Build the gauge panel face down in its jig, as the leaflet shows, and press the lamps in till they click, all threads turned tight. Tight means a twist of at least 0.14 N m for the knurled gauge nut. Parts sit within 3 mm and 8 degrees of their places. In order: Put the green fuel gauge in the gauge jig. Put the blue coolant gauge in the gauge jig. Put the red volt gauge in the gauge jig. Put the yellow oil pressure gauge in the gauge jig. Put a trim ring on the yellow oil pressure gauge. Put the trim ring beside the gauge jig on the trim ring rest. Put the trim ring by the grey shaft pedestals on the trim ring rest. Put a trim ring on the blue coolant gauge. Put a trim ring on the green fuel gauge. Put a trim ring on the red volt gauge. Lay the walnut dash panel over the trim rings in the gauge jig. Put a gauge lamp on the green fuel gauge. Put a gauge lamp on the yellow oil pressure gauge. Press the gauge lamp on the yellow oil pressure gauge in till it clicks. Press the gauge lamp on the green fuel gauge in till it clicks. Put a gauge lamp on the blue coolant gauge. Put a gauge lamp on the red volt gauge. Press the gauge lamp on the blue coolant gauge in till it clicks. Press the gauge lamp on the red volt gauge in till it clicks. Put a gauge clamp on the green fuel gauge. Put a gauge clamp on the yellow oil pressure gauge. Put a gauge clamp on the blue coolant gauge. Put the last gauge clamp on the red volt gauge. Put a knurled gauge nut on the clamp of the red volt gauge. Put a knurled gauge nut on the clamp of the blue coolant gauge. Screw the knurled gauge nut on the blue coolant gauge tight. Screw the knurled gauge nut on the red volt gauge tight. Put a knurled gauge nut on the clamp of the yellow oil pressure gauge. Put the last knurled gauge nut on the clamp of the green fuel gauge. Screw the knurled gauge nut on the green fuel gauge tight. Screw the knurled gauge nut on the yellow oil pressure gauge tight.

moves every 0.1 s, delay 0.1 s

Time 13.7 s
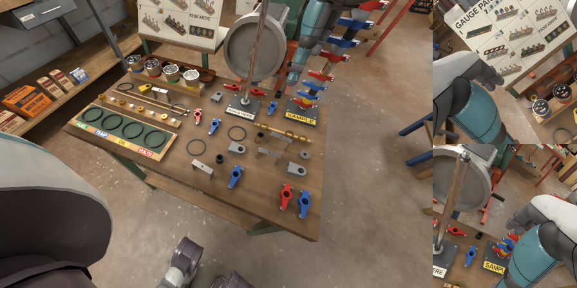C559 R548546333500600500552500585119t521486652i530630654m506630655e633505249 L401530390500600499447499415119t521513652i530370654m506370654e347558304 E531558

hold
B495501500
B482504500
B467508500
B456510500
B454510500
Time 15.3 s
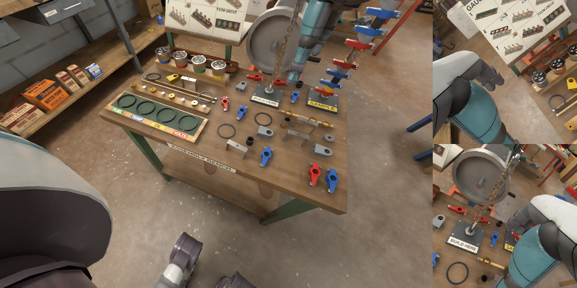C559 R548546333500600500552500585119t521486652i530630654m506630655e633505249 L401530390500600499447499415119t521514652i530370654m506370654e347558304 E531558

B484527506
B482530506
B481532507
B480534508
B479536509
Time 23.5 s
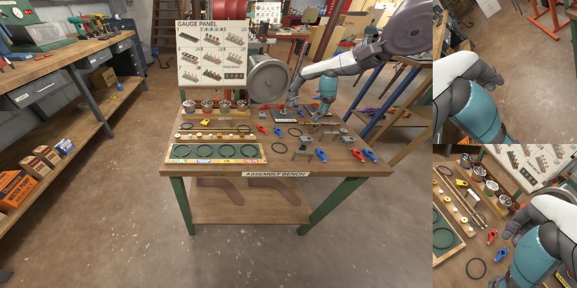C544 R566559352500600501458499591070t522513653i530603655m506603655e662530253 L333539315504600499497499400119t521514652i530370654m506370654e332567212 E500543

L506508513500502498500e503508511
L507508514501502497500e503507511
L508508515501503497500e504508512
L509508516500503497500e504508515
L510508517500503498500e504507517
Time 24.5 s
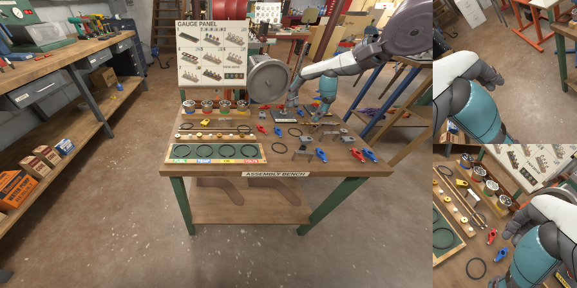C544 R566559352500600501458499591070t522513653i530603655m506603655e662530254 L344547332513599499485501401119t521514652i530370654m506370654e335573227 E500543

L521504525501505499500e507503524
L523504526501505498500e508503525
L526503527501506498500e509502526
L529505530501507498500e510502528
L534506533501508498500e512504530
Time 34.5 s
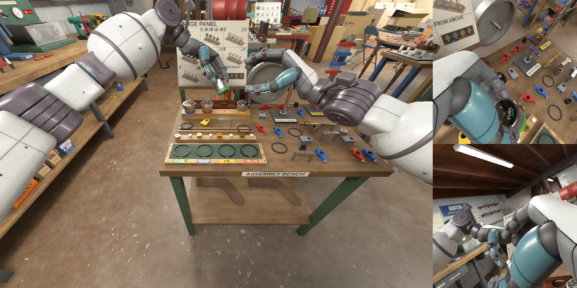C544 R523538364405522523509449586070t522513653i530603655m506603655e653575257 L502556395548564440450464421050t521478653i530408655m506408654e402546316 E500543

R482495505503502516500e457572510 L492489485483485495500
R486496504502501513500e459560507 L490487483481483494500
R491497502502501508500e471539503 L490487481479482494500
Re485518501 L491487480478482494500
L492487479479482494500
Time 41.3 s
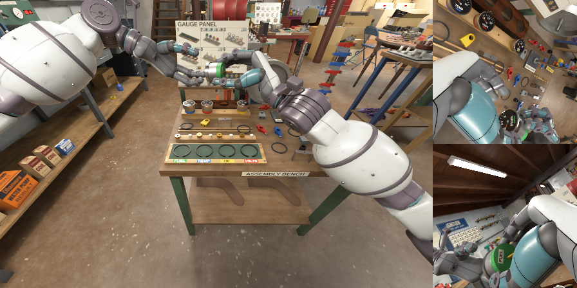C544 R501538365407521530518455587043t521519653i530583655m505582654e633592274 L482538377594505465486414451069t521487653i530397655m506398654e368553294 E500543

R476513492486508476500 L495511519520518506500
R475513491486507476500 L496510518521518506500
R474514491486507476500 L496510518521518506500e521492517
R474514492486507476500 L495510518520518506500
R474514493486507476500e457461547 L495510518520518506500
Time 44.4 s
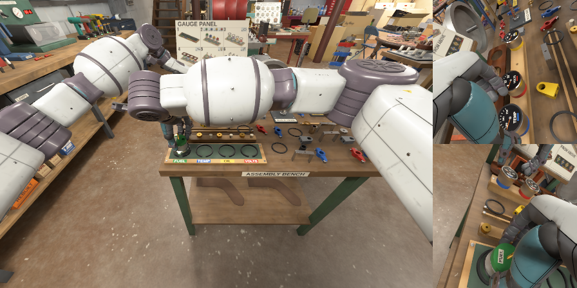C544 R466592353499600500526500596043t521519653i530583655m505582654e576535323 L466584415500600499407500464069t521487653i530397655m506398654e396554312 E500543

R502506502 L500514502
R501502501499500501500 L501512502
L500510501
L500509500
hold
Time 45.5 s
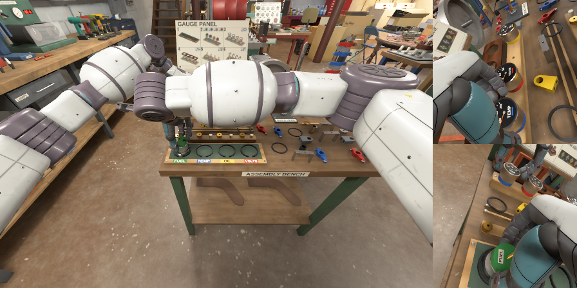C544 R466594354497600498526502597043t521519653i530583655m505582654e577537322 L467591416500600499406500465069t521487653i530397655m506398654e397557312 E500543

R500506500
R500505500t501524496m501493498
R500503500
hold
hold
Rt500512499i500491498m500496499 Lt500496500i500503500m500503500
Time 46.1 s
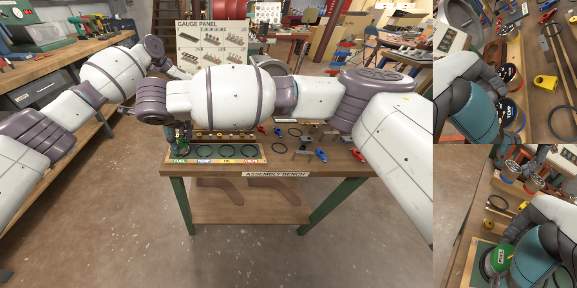C544 R466596354497600498526502597044t521519653i530583655m506582654e577538322 L467591416500600499406500465069t521487653i530397655m506398654e397557312 E500543

Rt500501500i500499500m499500500 Lt500494500i500505500m500505500
Rt500499500i500501500m500501500 Lm500505500
Lt500496500i500505500m500505500
Rt500500499i500501500m501501500 Lt500496500i500505500m500505500
Rt500499500i500501500m500501500 Li500505500m500505500
Rt500496500i500505500m500506500 Lt500496500i500506500m500499500
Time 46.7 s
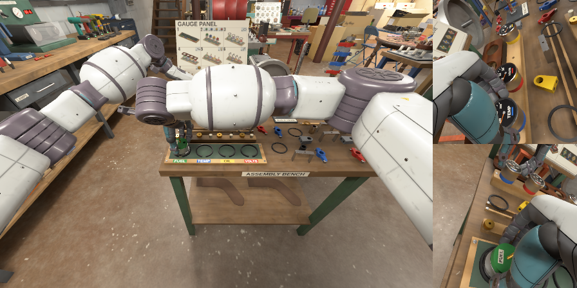C544 R466596354497600498526502597048t521516653i530585655m506584655e577538322 L467591416500600499406500465054t521480653i530405655m506406655e397557312 E500543

Rt500494500i499513499m500512500 Lt500497500i500503500m500501500
Ri500514499m500514500 Lt501489499i500507499m500504499
Rt500498500i500509500 Lt501481497i500512498m500507499
Rt500501500 Lt502479496i500513497m500507498
Rt500503500 Lt502478496i500515497m501509498
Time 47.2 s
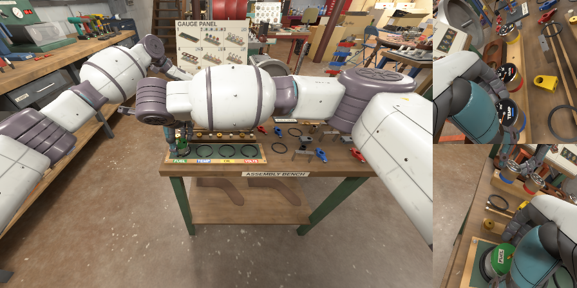C544 R466596354497600498526502597068t521511653i530599654m506598655e577538322 L467591416500600499406500465051t521478653i530407655m505407654e397557312 E500543

Rt500504500
Lt501478496
Rt500503500
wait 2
R500489500 L500487499
R500476500500499500500t500499500i500502500m500502500e501485500 L500473499e498485502
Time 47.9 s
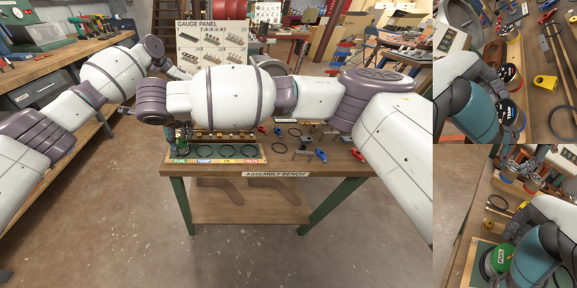C544 R466595354497600498526502597064t521516653i530600655m506599655e577537322 L467590416500600498406500465050t522478653i531408655m506407654e397557312 E500543

R502461500501499502500t500497500i500503500m500504500e506477499 L501457497498497499500e500477504
R507454500503499504500e515478496 L503451494494494498500e503475506
R517456502507497511500e538488490 L506459490487489496500e505480505
R526464504510495518500e561502482 L509473487482484495500
R532470505512494522500 L510483487479482495500
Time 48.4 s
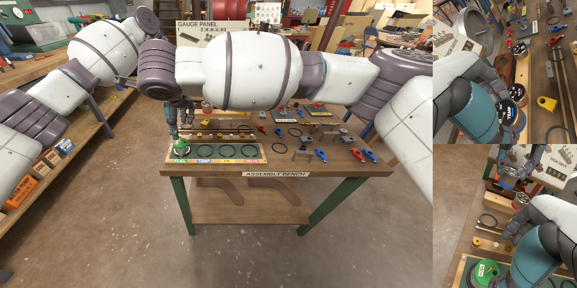C544 R472574355483598507521497598070t521513653i530603655m506603655e592530318 L469570412507598483413498451050t521478653i531408655m506407654e398547314 E500543

R533474505513493523500 L511485486479481495500
R533477505513493523500 L509485485479481494500
R533477505513493523500e568526458 L508484484479481494500
R532477505513494523500e563526455 L507485484479481494500
R532477505514494524500e557528452 L508486484479482494500
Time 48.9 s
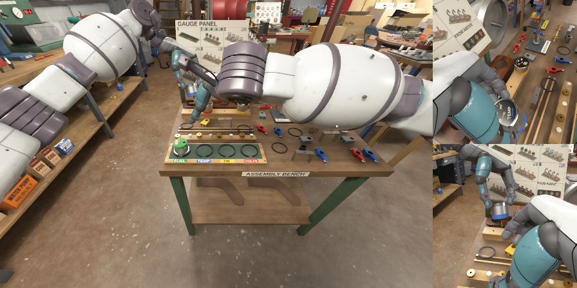C544 R487560359444580524514481597070t521513653i530603655m506603655e626541299 L475561402528584453433482428050t521478653i531408655m506407654e396546314 E500543

R532478506514493524500 L509487483478482494500
R532479506514493524500 L509488483478481494500e487503493
R532479507513493524500 L508487483479481494500t503478496i499514497
R530480506513493523500 L507486483479482494500
R527482506512494521500e518536464 L507488483481484495500
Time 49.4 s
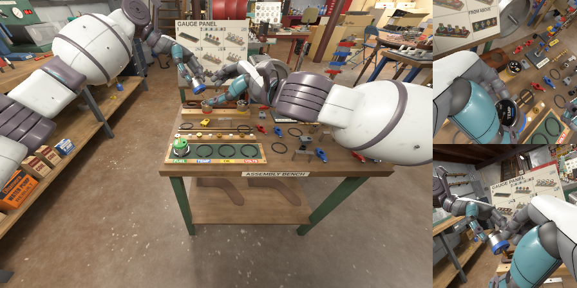C544 R502546362416544531514463592070t521513653i530603655m506603655e647557275 L481553393554558439455458421050t522478653i530408655m506407654e390549310 E500543

R524485506511495520500e510535472 L507489486483485495500
R522486506510495519500 L506490486484485495500
R520487506510495517500 L506491485483485495500
R519487506509495516500 L507488484482485495500
R515490505508496514500 L508488482481484495500
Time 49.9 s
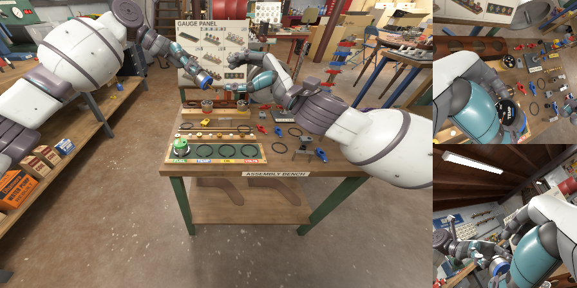C544 R513536365404511527519452586070t521513653i530603655m506603655e649576264 L485546385574534443472437427050t522478653i530408655m506408654e382552304 E500543

R511494504506497511500 L509488481480482494500e479503485
R506497503 L508487480479481494500
R502499501501500503500 L508486479479482494500
L509486479480483494500
L509488481481484495500
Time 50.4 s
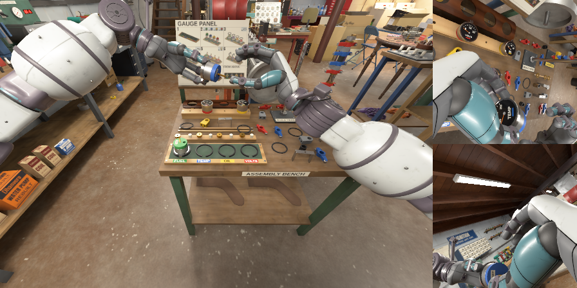C544 R516534366403500525522450584070t521513653i530603655m506603655e644588261 L490539376591510460485418445050t522478653i530408655m506408654e373553298 E500543

L507491486485487496500
L505494490490492497500
L502497495495496498500
hold
hold
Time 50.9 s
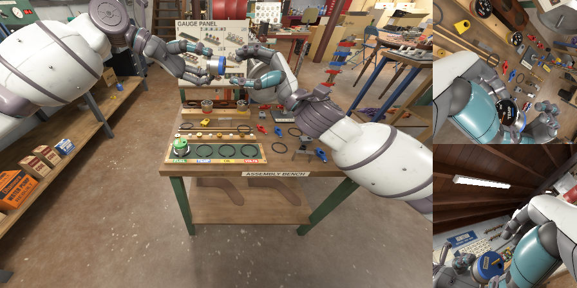C544 R516534366403500526522450583070t521513653i530603655m506603655e644589261 L493535371597498476488409460050t522478653i530408655m506408654e367553293 E500543

R491498501
R482497503500499501500
R477497504
R479498505
R482499504
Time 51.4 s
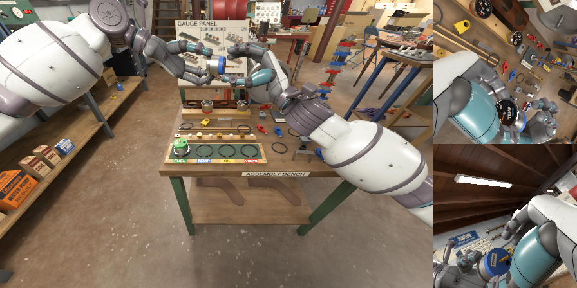C544 R508533367403499525522450584070t521513653i530603655m506603655e638590267 L493535371597498475488409460050t522478653i530408655m506407654e367553293 E500543

R486499503e492498511
R492500502e496497506
Re499498502
hold
Rt500503500i500499500m500498500
Rt500506500i500495500m500495500
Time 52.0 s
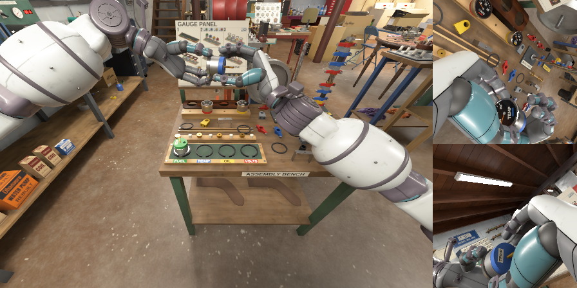C544 R504533369403499525522450584070t521513653i530603655m506603655e636590271 L493536371597498475488409460050t522478653i530408655m506407654e367553293 E500543

Rm500495500
Rt500505500i500495500m500495500
Rt500504500i500495500m500495500
Rt500498500i500495500m500495500
Rt500498500i500494500m500495500
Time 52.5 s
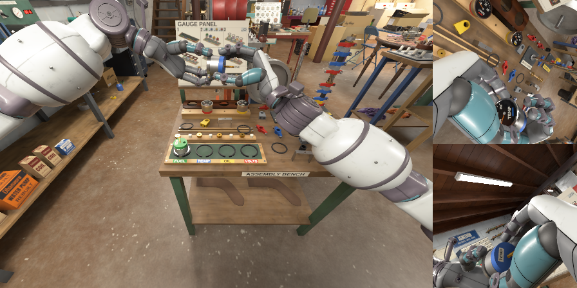C544 R504533369403499525522450584056t521519653i530595655m506595655e636590271 L493535372597498475488409460050t523478653i530408655m506408654e367553293 E500543

Ri500494500m500495500 Lt500477495
Ri500494500m500495500
Ri500494500m500495500
Ri500494500m500495500
Ri500494500m500495500
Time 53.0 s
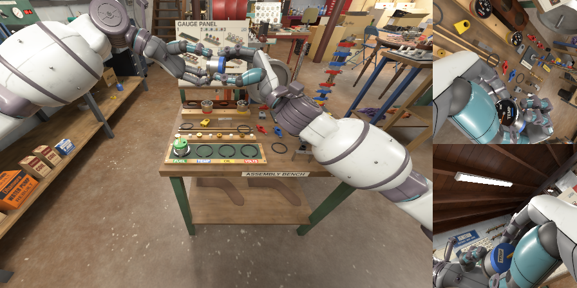C544 R504533369403499525522450584050t521517653i530586655m506587655e636590271 L493535371597498475488409460049t521477653i530408655m506407654e367553293 E500543

Ri500499500m500495500
Rm500495500
Ri500500499m500495500
Rt500508500i500493499m500499499 Lt503478496
Rt501516498i500488497m500497498
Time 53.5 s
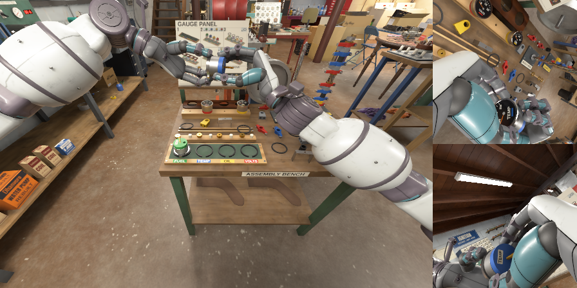C544 R504533369403499525522450584047t521516653i530585655m506582655e636590271 L493536371597498475488409460049t521477653i530408655m506407654e367553293 E500543

Rt502524497i500485496m500494497
Rt502524496i499484495m500493497
Rt502524496i499483495m500492497
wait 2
Rm501492498 Lt501489498i499507499m500504499
Lt499500500i500501500m500501500
Lt500501500i500499500m500499500
hold
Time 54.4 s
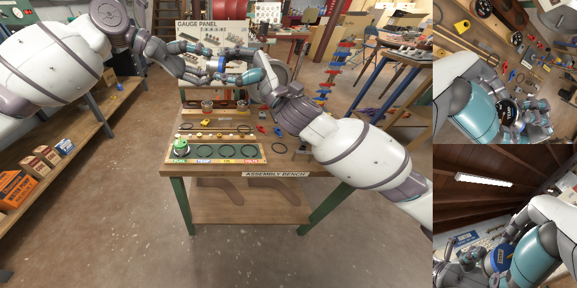C544 R504533369403499525522450584043t521519653i530583655m506582655e636590271 L493535371597498475488409460053t522479653i530406655m506405655e367553293 E500543

Lt501500500i500499500m500499500
Lt500501500i500499500m500499500
Lt500505500i500495500m500495500
Lt500507500i500491500m500491500
Lt500506500i500493500m500493500
Lm500497500
hold
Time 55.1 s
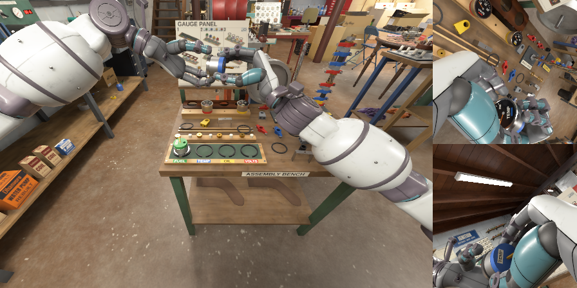C544 R504533369403499525522450584043t521519653i530583655m506582655e636590271 L493535371597498475488409460069t522486653i530398655m506397655e367553293 E500543

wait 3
R506501497498500498500 L488500503
R509503494496501494500 L478501507501501501500
R504505492494503488500e527454499 L477503512506505502500
R496509492491505484500e522446506 L483506515511510503500e506498506
R492511493490506482500e517442510 L491509517514513504500
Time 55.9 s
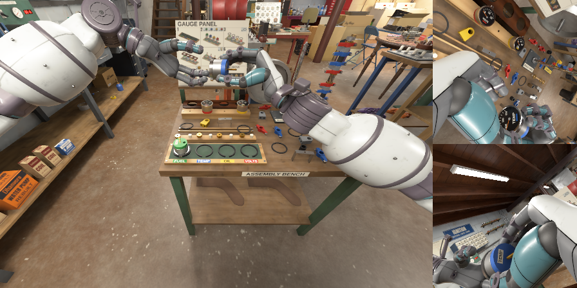C544 R506535367404508526519452586043t521519653i530583655m506582655e643580270 L486536374596500472488410457069t522487653i530398655m506397655e366553292 E500543

R492511494490506481500e511444512 L497508517515513504500
R491511493489506480500e504446516 L502509516516514504500
R489512492488506479500e498448520 L503509517518515505500
R487513491487506477500 L504511518519517506500
R486514492487507476500 L504511518520518506500
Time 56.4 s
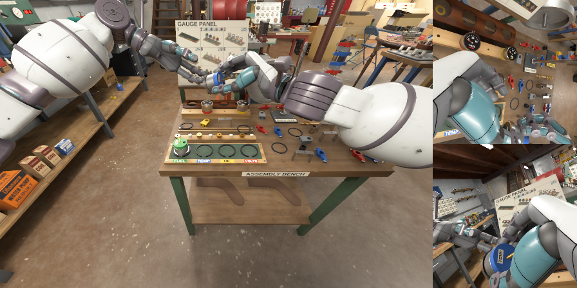C544 R502542363416544531515464592043t521519653i530583655m506582655e647553277 L484541382586518452481424437069t522487653i530398655m506397655e375552300 E500543

R486514492487507475500t501524496i499484496 L504510518520518506500
R485514492486507475500e468460537 L504510518520517506500
R485514492486507476500 L505510517521517505500
R484514493487507476500 L505510517521518505500
R484515494487507476500 L504511517520518506500
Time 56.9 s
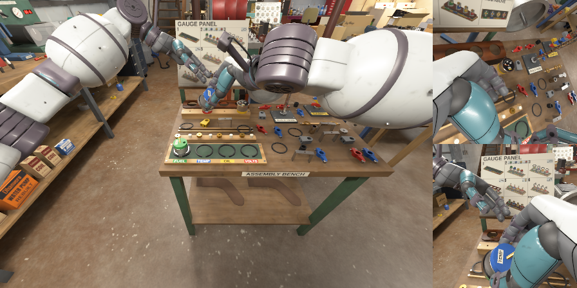C544 R496552358447581525515481597043t521519653i530583655m506582655e633534294 L485548391564546439464448423069t522487653i530398655m506397655e389549309 E500543

R484515494487507476500e446466535 L504510517520518506500
R484518494487507476500e444469532 L504510515521518506500
R484525494488506478500e446480528 L505510514521518506500
R486535495490506481500e451495524 L504510515521517505500
R490542498493504487500e465506517 L505511516520517505500
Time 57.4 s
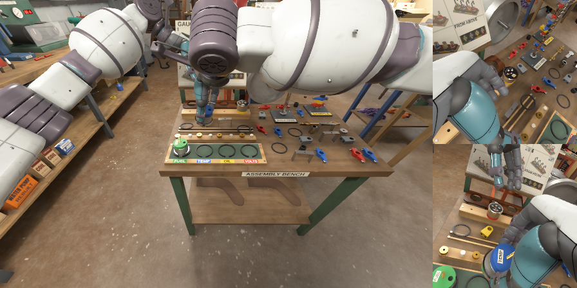C544 R490563354487599507522496598043t521519653i530583655m506582655e607520311 L486555399538574444442472424069t522487653i530398655m506397655e401545316 E500543

R494544500496502493500e481514510 L504512515520518506500
R498544500e493519505 L505512514521518506500
R500541499 L505510513521518506500
R500533499 L504511513520518506500
R500522500 L503512514520517505500
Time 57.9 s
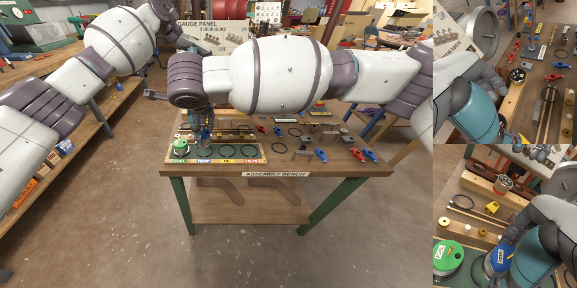C544 R488588353500600500525500597043t521519653i530583655m506582655e597529316 L487563409513594470419492442069t522487653i530398655m506397655e409543319 E500543

R500510500500500500500 L502518513520517505500
R499503500 L502524511518516505500e499509499
L502531507513511504500e496513497
L501535505508506502500e495517496
L500531502
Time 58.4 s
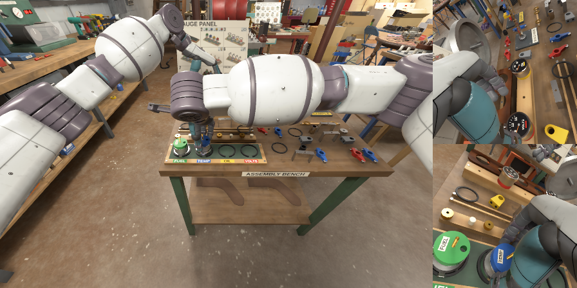C544 R487592353500600500525500597043t521519653i530583655m506582655e596531317 L488573415501600496407499462069t522487653i530398655m506397655e409547318 E500543

L500523501501501500500
L500510500
L501503499
hold
L500500500
